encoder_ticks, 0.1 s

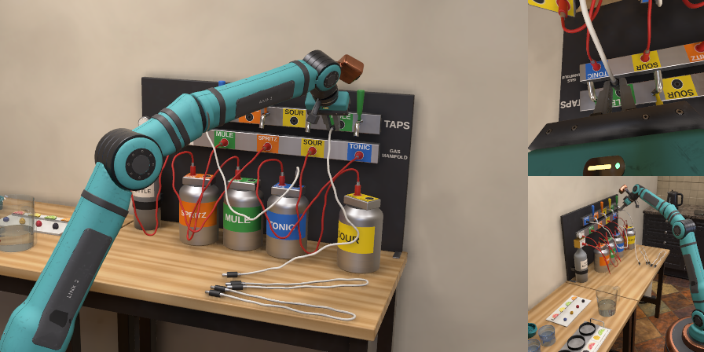R joints 53 24 52 25 67 -40, 692 -705 1166, 65 -23 -73, 29 96 -4, 14. Camera -1216 -551 1493, 97 2 -24, 2 -100 3
2655,2327,2640,2327,2811,1597,14

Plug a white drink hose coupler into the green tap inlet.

2637,2369,2579,2307,2819,1629,0
